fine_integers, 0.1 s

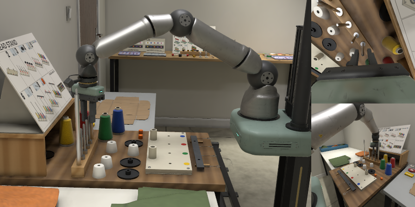R 686 174 929, 0 0 -100, 87 -50 0, 26. Camera 442 1478 1353, 1 -96 -27, -100 -1 2
68614,17382,92945,-27181,-15701,-33,2597

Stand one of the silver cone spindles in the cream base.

68628,17387,91769,-27183,-15707,-44,2597
